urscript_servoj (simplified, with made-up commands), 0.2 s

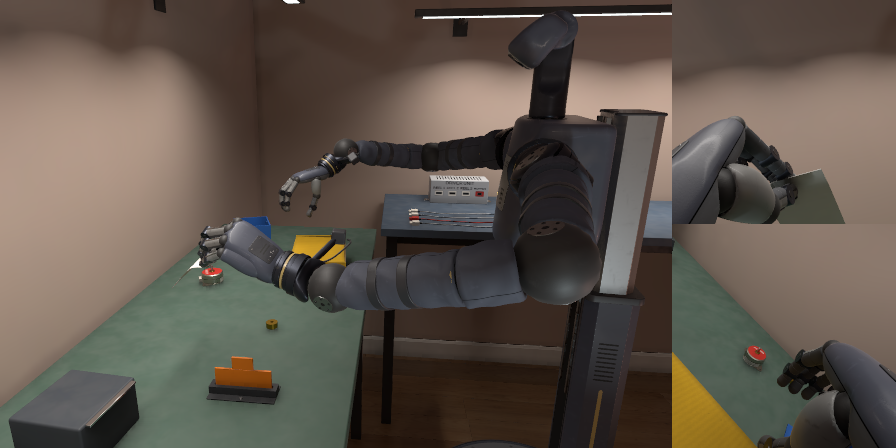R joints 72 47 -69 94 77 -42 11, 640 -130 161, 18 30 -94, 78 54 32, 51, tips 15 14 125, 21 80 125, 4 81 125, -12 81 122, -27 83 109. L joints 47 83 -66 103 105 34 3, 614 412 235, 87 -37 -33, -45 -31 -84, 0, tips 14 -42 123, 20 -51 126, 4 -55 124, -12 -49 121, -28 -49 110. Torso joints 686. Base. Camera 244 1116 501, 22 -93 -28, -97 -23 0
right: servoj([1.2542, 0.8272, -1.2074, 1.6437, 1.3466, -0.7268, 0.1875])
right: rq_move(119)
right: set_thumb([0.015, 0.014, 0.125])
right: set_index([0.021, 0.080, 0.125])
right: set_middle([0.004, 0.081, 0.125])
right: set_ring([-0.012, 0.081, 0.122])
right: set_little([-0.027, 0.083, 0.109])
left: servoj([0.8169, 1.4473, -1.1547, 1.8004, 1.8390, 0.5975, 0.0459])
left: rq_move(255)
left: set_thumb([0.014, -0.042, 0.123])
left: set_index([0.020, -0.051, 0.126])
left: set_middle([0.004, -0.055, 0.124])
left: set_ring([-0.012, -0.049, 0.121])
left: set_little([-0.028, -0.049, 0.110])
set_torso([0.686])
set_base([0.000, 0.000, 0.0000])

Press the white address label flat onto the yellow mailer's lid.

right: servoj([1.2530, 0.8270, -1.2078, 1.6428, 1.3464, -0.7251, 0.1865])
right: rq_move(118)
right: set_middle([0.004, 0.080, 0.126])
left: servoj([0.8888, 1.4035, -1.2426, 1.9417, 2.0495, 0.7021, -0.2033])
left: set_thumb([0.017, -0.054, 0.119])
left: set_index([0.020, -0.039, 0.121])
left: set_middle([0.004, -0.052, 0.123])
set_base([0.000, 0.000, 0.0003])
